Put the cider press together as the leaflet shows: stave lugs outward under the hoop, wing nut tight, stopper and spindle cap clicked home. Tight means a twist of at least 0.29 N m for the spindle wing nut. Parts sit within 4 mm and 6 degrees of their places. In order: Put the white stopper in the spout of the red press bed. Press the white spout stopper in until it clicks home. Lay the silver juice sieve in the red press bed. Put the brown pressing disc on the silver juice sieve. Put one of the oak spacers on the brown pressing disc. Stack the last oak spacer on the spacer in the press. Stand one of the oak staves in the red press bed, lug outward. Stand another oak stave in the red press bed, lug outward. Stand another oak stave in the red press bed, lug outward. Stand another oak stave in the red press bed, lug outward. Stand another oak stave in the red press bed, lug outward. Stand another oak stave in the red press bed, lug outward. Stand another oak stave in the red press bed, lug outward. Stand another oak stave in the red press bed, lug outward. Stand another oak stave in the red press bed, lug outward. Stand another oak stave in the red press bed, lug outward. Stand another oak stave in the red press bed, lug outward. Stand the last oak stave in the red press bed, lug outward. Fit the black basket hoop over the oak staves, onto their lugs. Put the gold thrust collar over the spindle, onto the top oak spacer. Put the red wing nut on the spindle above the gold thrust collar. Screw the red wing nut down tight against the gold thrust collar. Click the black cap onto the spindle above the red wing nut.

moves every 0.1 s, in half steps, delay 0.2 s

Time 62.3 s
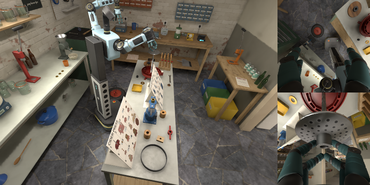C542 R555668626549574454569499573031t519477631i519525631m481506626r481494626e531613576 L443624712500600500567500425112t519566631i519434631m481434631r481566631e371591696

hold
hold
hold
R493510494500500500500 L495498495
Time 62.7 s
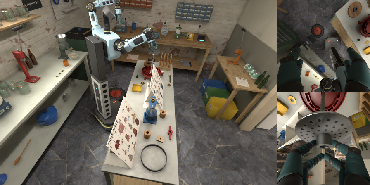C542 R556669627549574454569500573031t519477631i519525631m481506626r481494626e531613577 L444625714500600500567500425112t519566631i519434631m481434631r481566631e372591697

R495526497
R494538499498500501500
R494536499
R494522499
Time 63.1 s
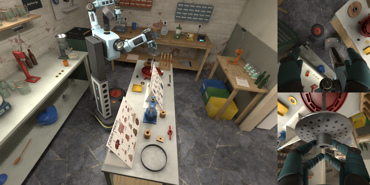C542 R555671626549574454569500573031t519477631i519525631m481506626r481494626e531614577 L443624713500600500567500425112t519566631i519434631m481434631r481566631e372591697

R495506497
R495498497
hold
hold
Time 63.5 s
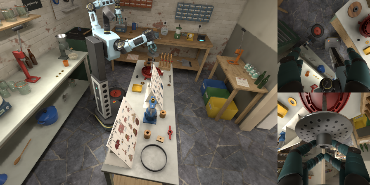C542 R555676626549574453569501573031t519477631i519525631m481506626r481494626e532616578 L444625713500600500567500425112t519566631i519434631m481434631r481566631e372591696

hold
hold
hold
R498498500499500498500
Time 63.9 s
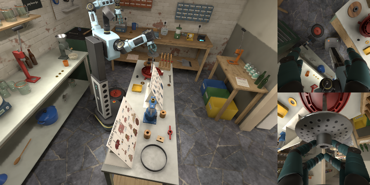C542 R555676626548574453569501573031t519477631i519525631m481506626r481494626e532616578 L444625713500600500567500425112t519566631i519434631m481434631r481566631e372591697

R500502500497498495500
R500506500498498493500
R500508500
R498510500
R498510500
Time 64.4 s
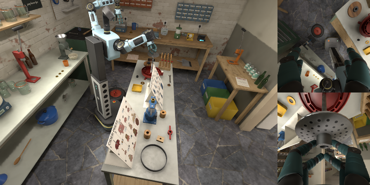C542 R555677626550572453568500573031t519477631i519525631m481506626r481494626e532616579 L444625713500600500567500425112t519566631i519434631m481434631r481566631e372591697

R497510497
R497510497
R496510499
R496510499
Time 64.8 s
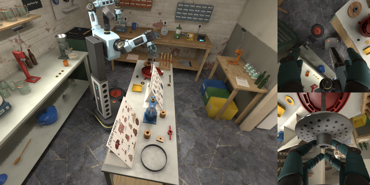C542 R555679626551572453568500573031t519477631i519525631m481506626r481494626e532617579 L444625713500600500567500425112t519566631i519434631m481434631r481566631e372591697

R498510500
R499510498
R498510500
R496510499
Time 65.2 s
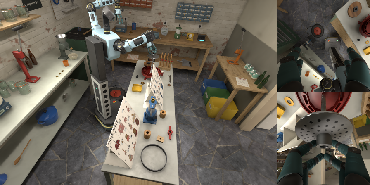C542 R555681627551572453568500573031t519477631i519525631m481506626r481494626e533618580 L444625713500600500567500425112t519566631i519434631m481434631r481566631e372591697

R496508499
R497510497
hold
R497504497
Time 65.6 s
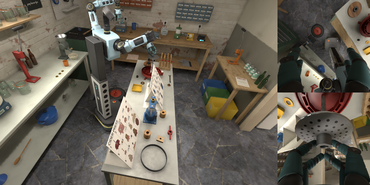C542 R555684627551572453568500573031t519477631i519525631m481506626r481494626e533619580 L444625713500600500567500425112t519566631i519434631m481434631r481566631e372591697

hold
hold
R498496500
hold
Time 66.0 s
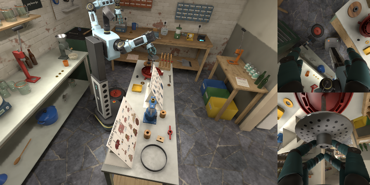C542 R555685626551572453568500573031t519477631i519525631m481506626r481494626e533619581 L444625713500600500567500425112t519566631i519434631m481434631r481566631e372591697

R498508500
R496526499
R496550499
R497566497
R499578498
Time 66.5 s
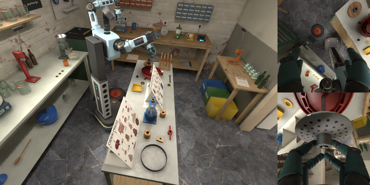C542 R555688627551572453568500573031t519477631i519525631m481506626r481494626e534621582 L444625713500600500567500425112t519566631i519434631m481434631r481566631e372591697

R497580497
R496582499
R496582499
R496582499
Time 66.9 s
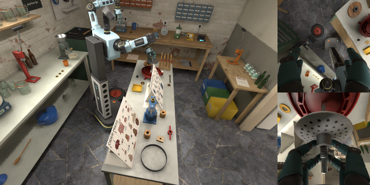C542 R555700626551571452568500573031t519477631i519525631m481506626r481494626e535626585 L444625713500600500567500425112t519566631i519434631m481434631r481566631e372591697

R496580499
R497580497e504556517
R498580500e502558519
R499578498e501560515
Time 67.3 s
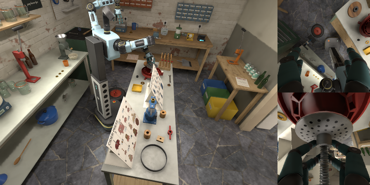C542 R555716626551571452568500573031t519477631i519525631m481506626r481494626e536634589 L444625713500600500567500425112t519566631i519434631m481434631r481566631e372591696

R497572497e500562510 Le506502499
R496558499e499554504
R496542499
R498524500
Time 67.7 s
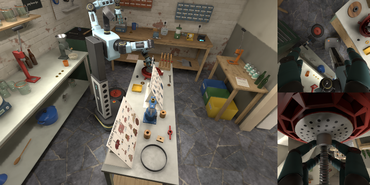C542 R555730626551571452568500573031t519477631i519525631m481506626r481494626e536645592 L444625713500600500567500425112t519566631i519434631m481434631r481566631e372592696

hold
hold
R497498497
hold
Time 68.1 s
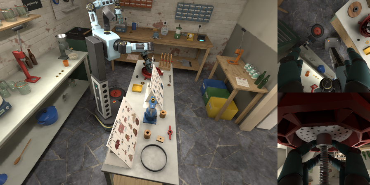C542 R555737627551572453568500573031t519477631i519525631m481506626r481494626e536650593 L444625713500600500567500425112t519566631i519434631m481434631r481566631e372591696

hold
R498498500t500507498i499487496m500498499r500502499
Rt500499500i500499500m500501500r500501500
Rt500498500i500502500m500502500r500498500
Rt500496500i500504500m500504500r500496500
Rt500490500i500510500m500516503r500483503
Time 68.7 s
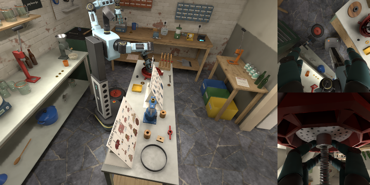C542 R555737627551572453568500573035t519475631i519526631m481508626r481493626e536650593 L444625713500600500567500425112t519566631i519434631m481434631r481566631e372591696

Rt500487500i500513500m500522504r500477504
Rt500493500i500507500m500521504r500479504
Ri500502500r500486503
Rm500508501r500492501
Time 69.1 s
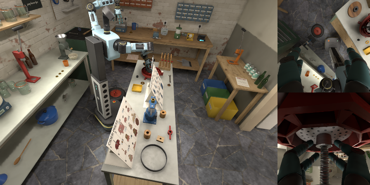C542 R555737627551572453568500573055t519465631i519536631m481523629r481477629e536650593 L444625713500600500567500425112t519566631i519434631m481434631r481566631e372591696

hold
R493490502i500499500r500497500
R482474514
R469454525
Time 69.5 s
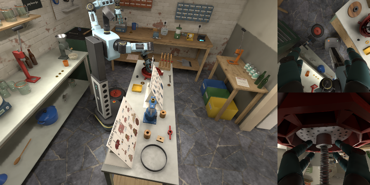C542 R555737627551572453568500573056t519464631i519536631m481534631r481466631e536650593 L444625713500600500567500425112t519566631i519434631m481434631r481566631e372591696

R460438536m500501500
R461414532
R474386520
R485360509
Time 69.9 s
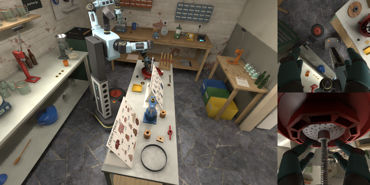C542 R549726632551572453568499574055t519464631i519536631m481534631r481465631e535645595 L444625713500600500567500425112t519566631i519434631m481434631r481566631e372591696

R494342501
R497334495498506500500e487400476
R494332492498510500500e473384483
R482338487498520500500e459378490
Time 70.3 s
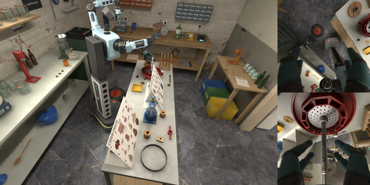C542 R547700633551572454568499573055t519465631i519536631m481535631r481465631e535631590 L444625713500600500567500425112t519566631i519434631m481434631r481566631e372591696

R466348479498534501500e450388492
R448378467498556501500e449404500
R429420454500576500500e458434502
R409460453500598500500e476466504
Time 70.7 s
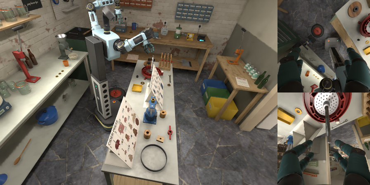C542 R543676631544572447577499564055t519465631i519536631m481535631r481465631e530615588 L443625713500600500567500425112t519566631i519434631m481434631r481566631e372591696

R391486459500614500500e492490500
R380494479500626502500e500500498
R375498504500632502500e508508492
R378498534500634502500e509508490
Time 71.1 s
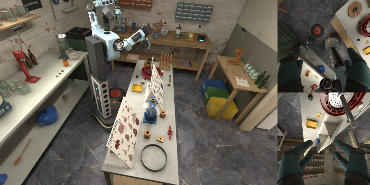C542 R526669623508573432599499510055t519465631i519535631m481535631r481465631e524606588 L443625713500600500567500425112t519566631i519434631m481434631r481566631e372591696

R389498559500634502500e509506488
R407498584501634502500e522524479
R429498604501634502500e530536470
R456500621501634502500e533544467
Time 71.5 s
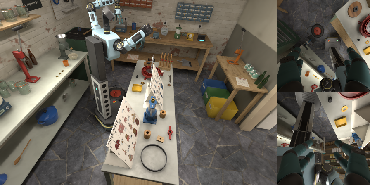C542 R502669633452574452570499429055t519465631i519535631m481535631r481465631e526607585 L443625713500600500567500425112t519566631i519434631m481434631r481566631e372591696

R482498632501634502500
R512498637502634500500
R538498637502634499500e507504473
R569498628502634499500
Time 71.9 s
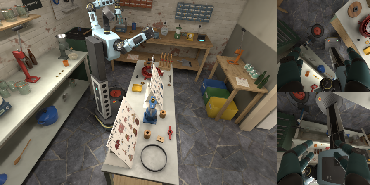C542 R496669653433574494508499400055t519465631i519535631m481535631r481465631e529612582 L444625713500600500567500425112t519566631i519434631m481434631r481566631e372591696

R597498616504634499500e504500476
R621498596504634499500e500496475
R639498573502632499500e499494479
R648496551502628499500e490482489
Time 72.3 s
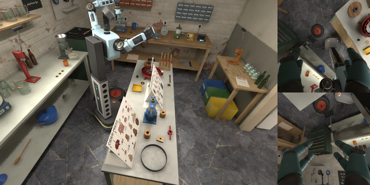C542 R509669677449575543434499425055t519465631i519535631m481535631r481465631e530612579 L443625713500600500567500425112t519566631i519434631m481434631r481566631e372591696

R650496535503622497500e480468505
R633494522503606497500e474464520
R606494512503582497500e475468525
R569496505503554497500e482480522
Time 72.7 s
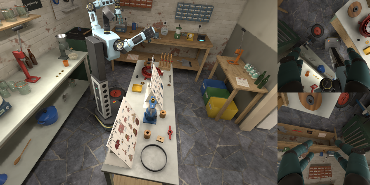C542 R536669686493575565400499491055t519465631i519535631m481535631r481465631e529609576 L444625713500600500567500425112t519566631i519434631m481434631r481566631e372591696

R537496501e490488514
R515498498500512498500
hold
hold
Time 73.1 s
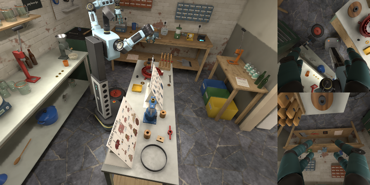C542 R548669688514575565402500521055t519465631i519535631m481535631r481465631e526605579 L444625714500600500567500425112t519566631i519434631m481434631r481566631e372591696

hold
R498522500t500495500i500505500m500505500r500495500e507514506
R500552498e516526510
R500592498e529548515
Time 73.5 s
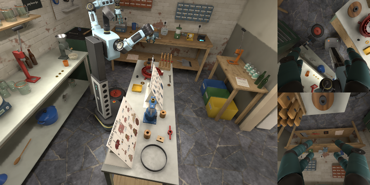C542 R548669688515575565402500522055t519464631i519536631m481535631r481465631e525605580 L444625713500600500567500425112t519566631i519434631m481434631r481566631e372591696

R500622498e537566515
R499644498e542588521
R499654498502502500500e543606519
R497658495e542628512
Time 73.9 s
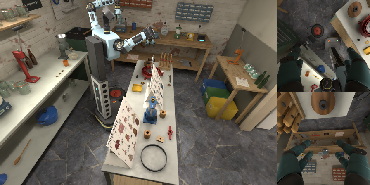C542 R548685688515575565402500522064t519460631i519540631m481539631r481460631e529612582 L444625713500600500567500425112t519566631i519434631m481434631r481566631e372591696

R497658495e535646507
R501654494e522642510
R501646494502502499500e507622514 Le501496502
R501618494
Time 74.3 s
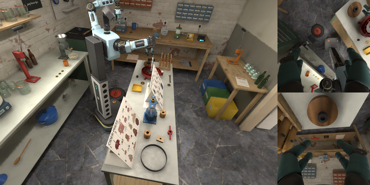C542 R548713688515575565403500522064t519460631i519540631m481540631r481460631e537633585 L444625713500600500567500425112t519566631i519434631m481434631r481566631e372591696

R499586496
R499548498
hold
R499504498
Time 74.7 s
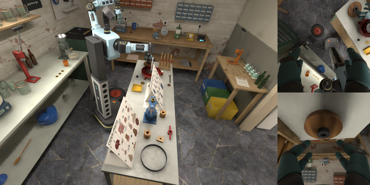C542 R548733688515574565403500523064t519460631i519540631m481540631r481460631e537650587 L444625713500600500567500425112t519566631i519434631m481434631r481566631e372591697

hold
hold
hold
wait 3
R500498498
